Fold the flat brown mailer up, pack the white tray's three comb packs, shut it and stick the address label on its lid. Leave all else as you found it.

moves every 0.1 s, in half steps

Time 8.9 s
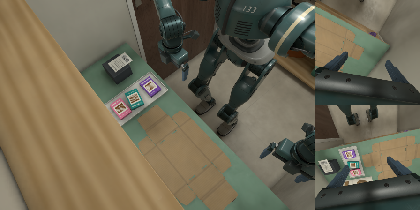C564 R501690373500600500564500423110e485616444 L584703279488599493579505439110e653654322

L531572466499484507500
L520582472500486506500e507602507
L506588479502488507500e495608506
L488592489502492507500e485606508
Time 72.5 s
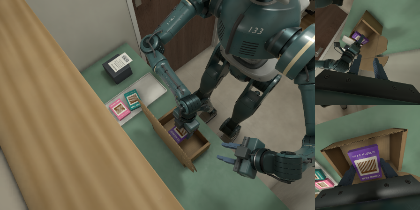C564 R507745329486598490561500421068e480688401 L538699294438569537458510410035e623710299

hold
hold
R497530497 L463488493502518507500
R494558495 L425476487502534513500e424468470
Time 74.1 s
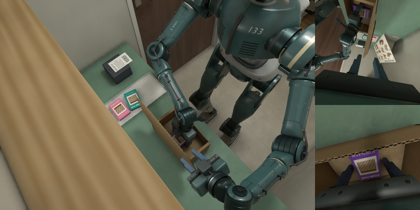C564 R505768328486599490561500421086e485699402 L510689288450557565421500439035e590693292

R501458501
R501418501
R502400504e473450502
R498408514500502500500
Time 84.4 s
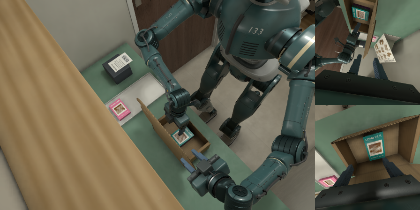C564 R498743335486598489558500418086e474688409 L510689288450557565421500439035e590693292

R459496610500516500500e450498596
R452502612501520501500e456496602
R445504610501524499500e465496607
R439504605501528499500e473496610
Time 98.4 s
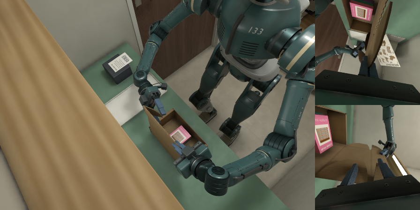C564 R487718334543501410536408517060e484722455 L500700302450557565421500438002e588702297

R507494551520488458500e484478540
R486496558519488463500e486476541
R466496562517488467500
R458494565518488470475
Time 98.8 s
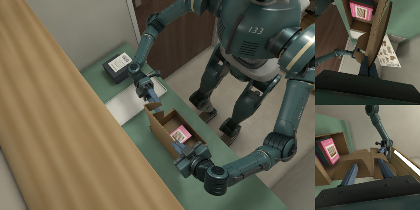C564 R483717346551500414509401505060e481717464 L500700302450557565421500439002e587702297

R466484559523494470500
R475468550530500468500
R488452539536506468500
R497446530542508468500
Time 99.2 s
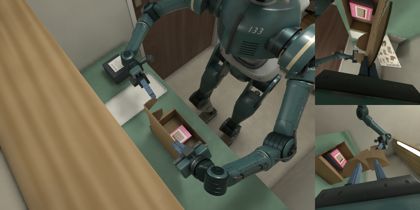C564 R479709357551509414485403481035e476707473 L500700302450557565421500439002e587702297

R499442527543510466500
R499442527543510466500
R496448518542512468500
R492452506543512469500e476434502
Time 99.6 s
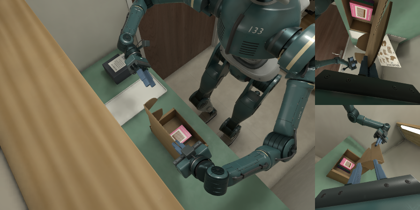C564 R478698361548524416461420455035e471691480 L500700302450557565421500439002e587702297

R488458489544514468500
R484464476544516468500
R481468465546516466500
R479472458544516468500
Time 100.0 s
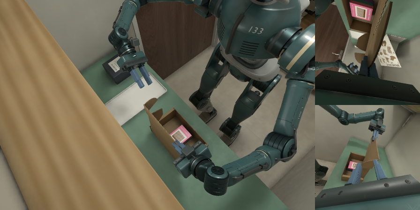C564 R475691357547539421441446439035e465681473 L500700302450557565421501439002e587702297

R479474458543516469500
R479474458543518469500
R483474457543518469500
R489480454540516472500
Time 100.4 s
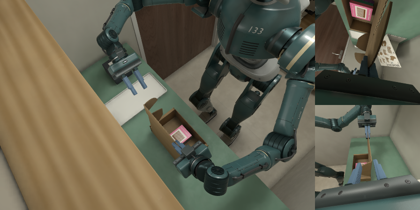C564 R470684346548554431424487436035e460674457 L500700302450557565421501439002e587702297

R508504447529510481500
R525528447514506491500e499492449
R520526467e501502476
R507508490e500502492
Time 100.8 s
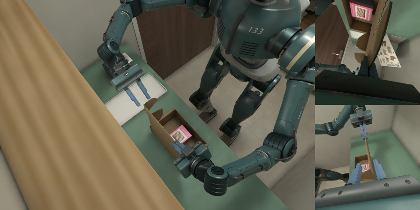C564 R474688337549558435421498439035e460671446 L500700302450557565421501439002e587702297

hold
hold
hold
Re503524494
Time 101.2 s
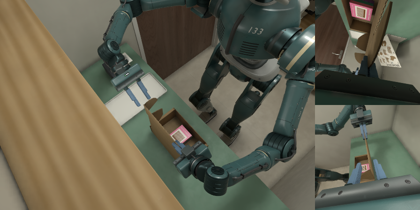C564 R474688338549558435421498439035e460671446 L500700302450557565421501439002e587702297

Re505544486
Re509556481
Re512558478
Re515556476
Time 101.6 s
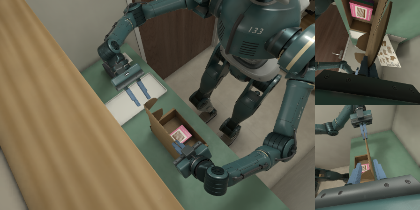C564 R474688338549557435421498438035e462682443 L500700302450557565421501439002e587702297

Re518554473
Re522554468
R500502500e524552463
Re527550460
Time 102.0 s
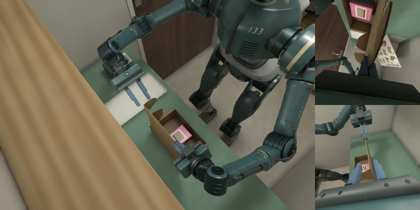C564 R474688338549557435421498438035e466694436 L500700302450557565421501439002e587702297

Re531548455
R499500499e535544451
Re540540449
R500502500e541534448
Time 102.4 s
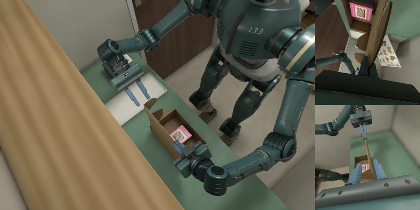C564 R474688337550557435421498438035e474703425 L500700302450557565421501439002e587702297

Re542528446
R500500500e545522444
Re534514458
R500500500
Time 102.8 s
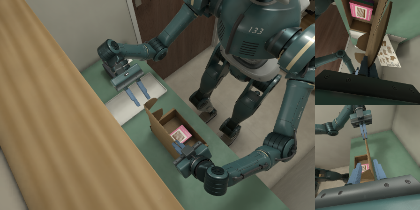C564 R474688338550557435421497438035e482708415 L500700302450557565421501439002e587702297

hold
R500500500501502499500
hold
R503502497500500500495
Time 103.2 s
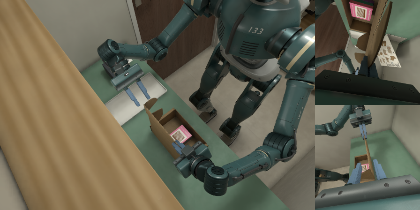C564 R474688338549557435421498439035e482708414 L500700302450557565421501439002e587702297

R515518478e502506504
R533538457e509512503
R538546448
R536540454
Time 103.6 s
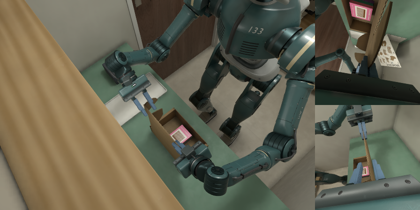C564 R480695329550557435421498439030e484711414 L500700302450557565421501439002e587702297

R529534461
R525526468500500500470
R515516481
hold
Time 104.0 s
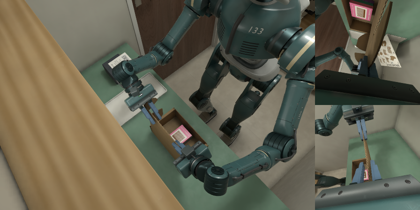C564 R485700323550557435421498438015e488713412 L500700302450557565421501439002e587702297

hold
hold
hold
hold
hold
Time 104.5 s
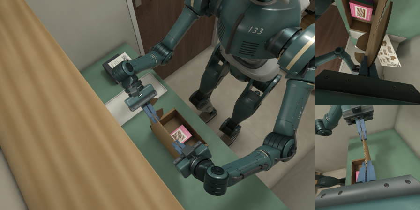C564 R485700323549557435421498439002e488713412 L500700302451557565420500439002e587702297

L500500500500500500540
L500500500500500500540
L500500500500500500540
L500500500500498500540
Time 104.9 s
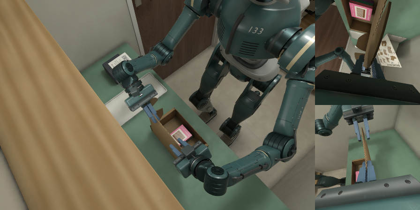C564 R485700323549557435421498439002e488713412 L500700302451557565420500440025e587702297

L500500500500498500535
hold
hold
hold
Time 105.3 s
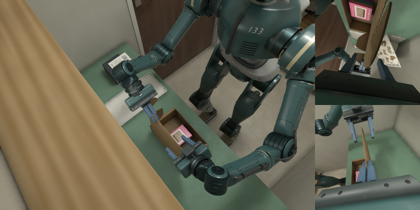C564 R485700323550557435421498439002e488713412 L500700302450557565421500439060e587702297

L503496497
L519478474
L538456448501500499500
L541462442513494493500
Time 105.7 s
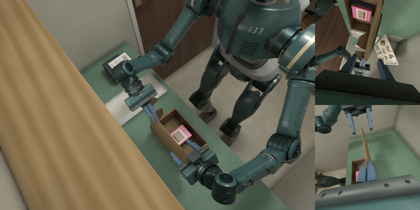C564 R485700323550557435421498439002e488713412 L505694295450557566421502438060e589698295

L533484451527488487500
L526506458539482479500
L520516461546478475500
L517522464550476473500
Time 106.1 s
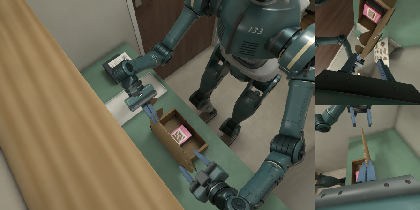C564 R485700323550557435421498439002e488713412 L510695286448544574434534433060e590697294

L516522466549478475500
L515524464547478476500
L513524466547478476500
L510524469549476475500
